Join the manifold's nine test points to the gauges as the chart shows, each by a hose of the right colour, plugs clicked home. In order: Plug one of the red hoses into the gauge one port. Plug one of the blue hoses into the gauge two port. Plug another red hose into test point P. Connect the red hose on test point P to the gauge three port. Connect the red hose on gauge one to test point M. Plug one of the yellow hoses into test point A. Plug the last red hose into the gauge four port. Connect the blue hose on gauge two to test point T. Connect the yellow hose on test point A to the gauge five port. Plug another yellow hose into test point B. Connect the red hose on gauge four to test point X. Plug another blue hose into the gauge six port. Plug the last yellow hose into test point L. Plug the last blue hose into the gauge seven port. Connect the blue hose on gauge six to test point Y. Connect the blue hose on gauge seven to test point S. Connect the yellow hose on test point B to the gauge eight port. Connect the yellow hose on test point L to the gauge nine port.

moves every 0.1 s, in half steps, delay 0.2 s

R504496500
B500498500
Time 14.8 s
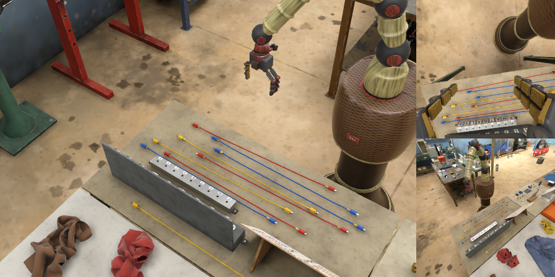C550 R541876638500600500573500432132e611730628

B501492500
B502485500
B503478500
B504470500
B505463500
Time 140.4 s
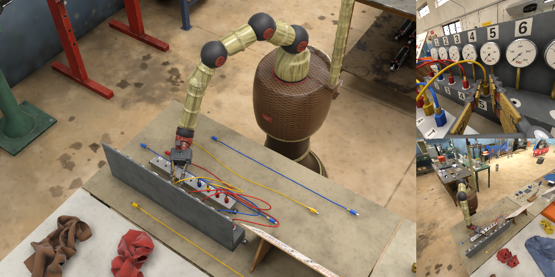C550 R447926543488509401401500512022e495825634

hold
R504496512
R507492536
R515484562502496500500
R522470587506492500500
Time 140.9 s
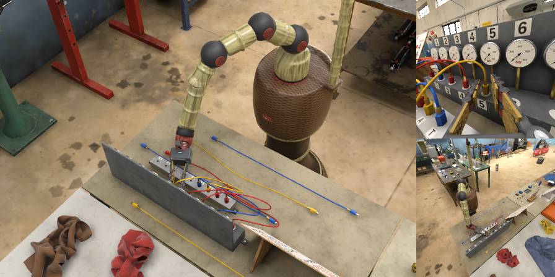C550 R447926544488509401401500512028e494825634

R534460593514482500500
R550452585526470499500
R564454566534458501500
R577462542540452503500
R582472522544448507500
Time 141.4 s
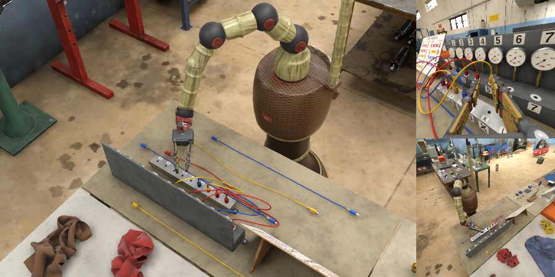C550 R454919566500520402400500500028e494810649

R584476508544446513500
R584482500542444515500
R586484494538444519500
R586488492535444523500
R588488488533444525500
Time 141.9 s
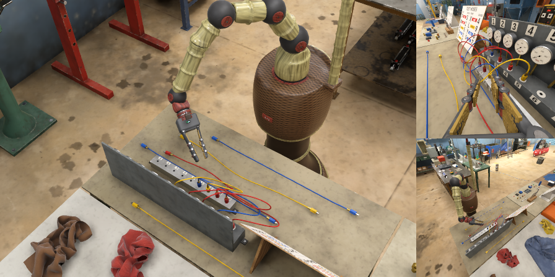C550 R476912572537556426411500455028e505788648

R588490482529442527500
R589492478525442529500
R589494476521440531500
R587492474515440532500
R587494472511438532500
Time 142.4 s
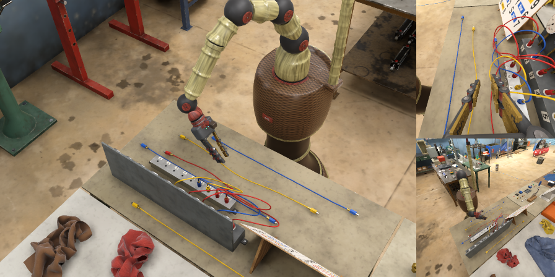C550 R499911569547582469445500417028e522776634

R585494470507438530500
R583496468503438528500
R581496468499436526500
R579498466497434524500
R577498464493432522500
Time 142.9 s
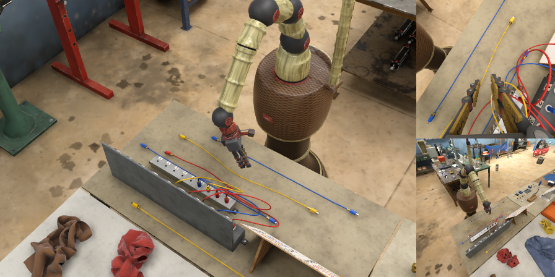C550 R523910560528596500500500400028e544769623

R575500462492430518500
R575500462490430514500
R573502460490428512500
R571502460488428510500
R569504460488426506500
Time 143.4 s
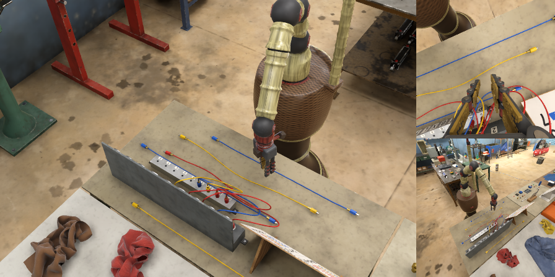C550 R544911550506600505561500421028e562768617

R567504462490426504500
R567506462490426502500
R567506458490424500500
R567510460492424500500
R565512460494424498500
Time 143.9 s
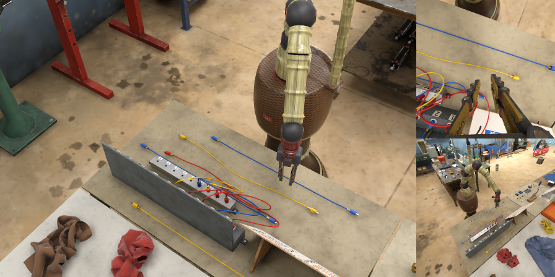C550 R564914539499600496598500479028e573769614

R565516458494424498500
R563522457494426498500
R563532461496428496500
R557544463498434496500
R545552473498448498500
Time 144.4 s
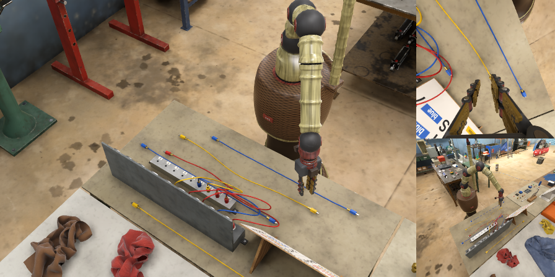C550 R582919526504600492587501550028e581775606

R526552485498468498500
R512540496498486498500
hold
R500500504
hold
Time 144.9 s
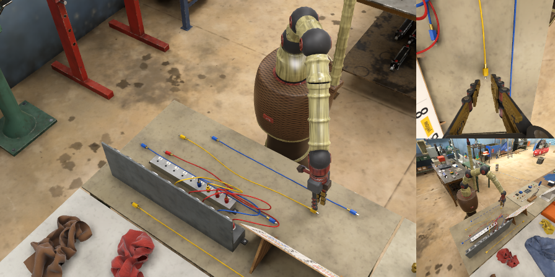C550 R593932520508600495560500580028e585787596

hold
hold
R498496502
R498496504
hold
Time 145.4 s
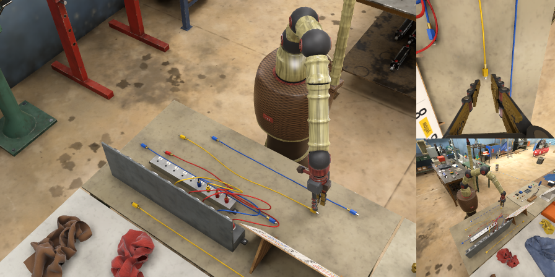C550 R593933520509599494560500580028e585787596

hold
hold
R488510514
R475524523
R473534525
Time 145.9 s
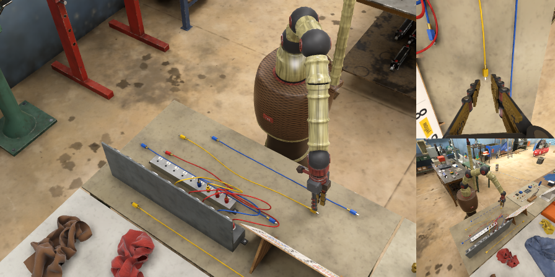C550 R592933520509599494560500580028e584787596

R480534520
R488532512
R496524504
R500516502
R502510504
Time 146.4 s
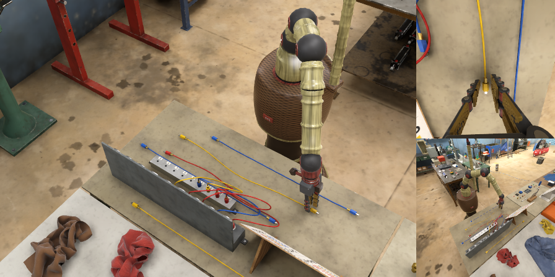C550 R587942524509599494560500580028e581791594

R502504504
hold
hold
R500498504500500500472
hold
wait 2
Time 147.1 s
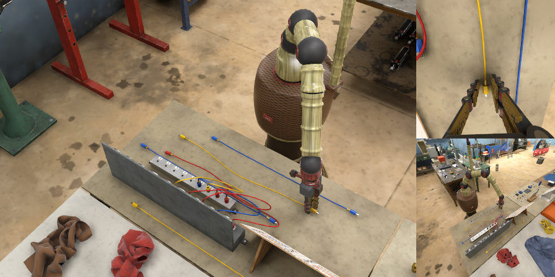C550 R587945524509599494560500580028e581793593

hold
hold
hold
hold
R498482502498502502500
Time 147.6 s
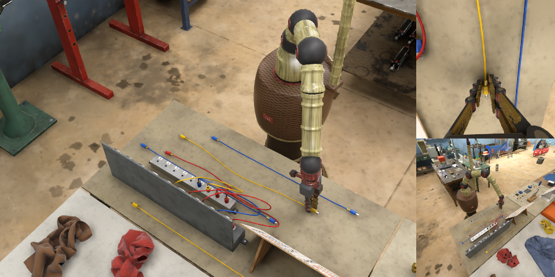C550 R587945524509599494560500580017e581793593

R496458504498504502500
R488430512500518500500
R473414523502538500500
R459414533502554500500
R447430541502568500500
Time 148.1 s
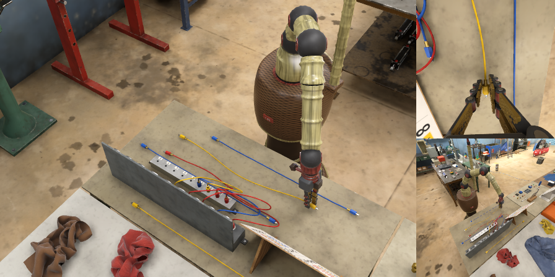C550 R585935526507599492568501573017e581787597

R441446545504576502500
R439460545506578502500
R437468545506580502500
R435472546506580500500
R431476550508578500500
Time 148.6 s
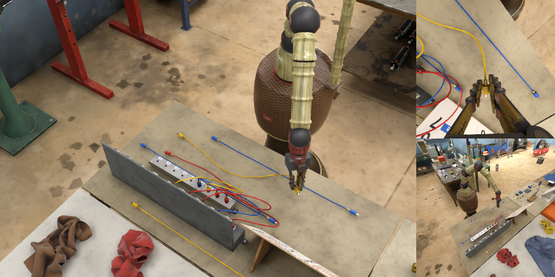C550 R570920536501600492599500515017e576773610

R427478552510578498500
R425482550512578496500
R423484550512576494500
R421486552512574492500
R419486554510572490500
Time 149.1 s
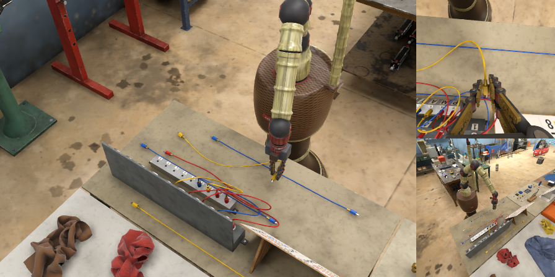C550 R550914549501600500583499445017e567768617

R417486556510570486500
R415488556510568482500
R413490552508566480500
R413490550504566480500
R415492550503566476500
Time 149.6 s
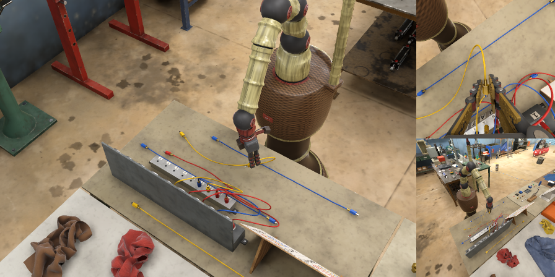C550 R527912563517598505531499405017e552767622

R417492550499564474500
R417492546495562472500
R419494544493562470500
R423496540487562470500
R425496534483560470500
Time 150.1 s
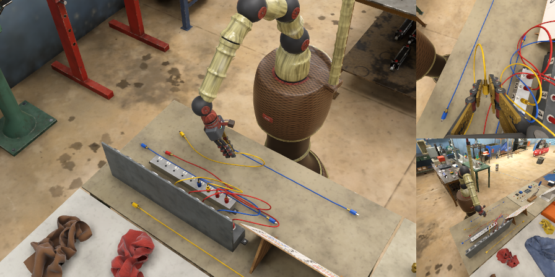C550 R503910575540591487470499405017e531771632

R429496530477560469500
R433498526473560471500
R438500521469560475500
R442504515465558477500
R446508505460556479500
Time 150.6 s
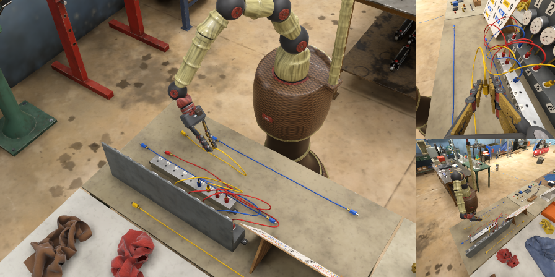C550 R483910583545570445423500436017e512778647

R450510495456556483500
R456518479454556489500
R461526461454554493500
R465536443458550497500
R472546425466542501500
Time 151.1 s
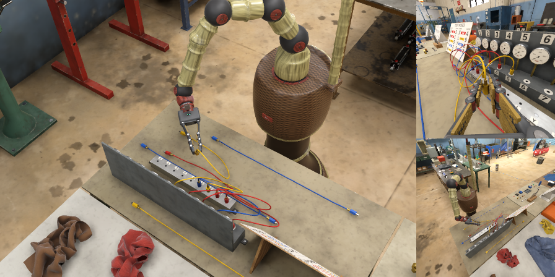C550 R468913581516534407401500484017e500793658

R484548424476530503500
R495540438486518502500
R503524460494508502500
R506508482
hold
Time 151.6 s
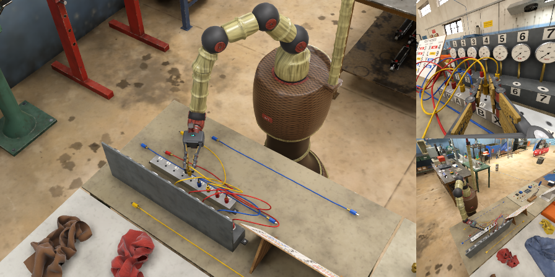C550 R460925564488510401401500512017e496816645

hold
hold
hold
hold
R506496498
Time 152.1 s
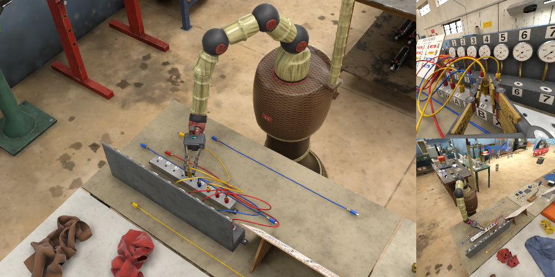C550 R461925563488510401401500512017e496818643

R506496498
hold
hold
R502506502498500500500
R502514502496500500500
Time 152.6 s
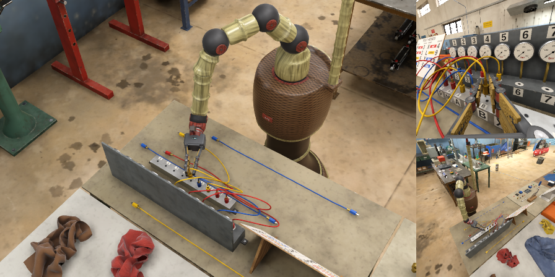C550 R462925562488510401401500512017e496818643

R502514502
R500510502
R502510502
R504510502
R506514502
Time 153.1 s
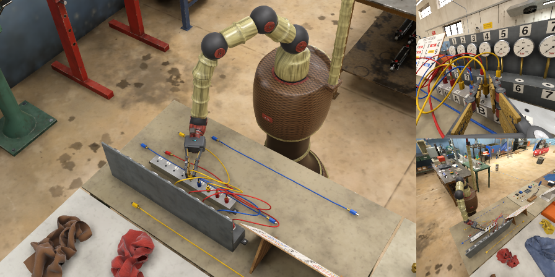C550 R461929563488509401401500512017e495822643

R508518502
R508520502
R510524502
R508524502
R508520502
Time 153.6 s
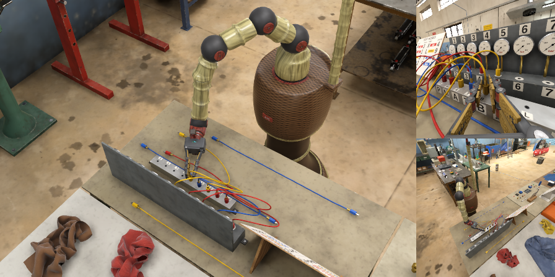C550 R461931563488506401401499512017e494826642

hold
R508516502
R506510500
R506502500
R504498500
